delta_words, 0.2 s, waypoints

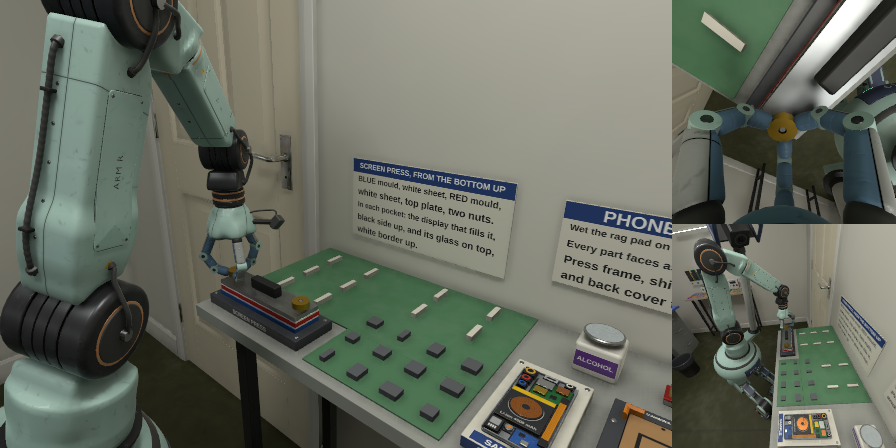R -200 381 777, 0 100 0, -55 0 -83, 24, tips 0 -22 131, 16 11 132, -16 10 131. Base. Camera 422, 0 33 94, 100 0 0

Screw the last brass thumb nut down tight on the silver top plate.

R up 1 cw 29 close 15t500508496i488492492m511493492 B500500500
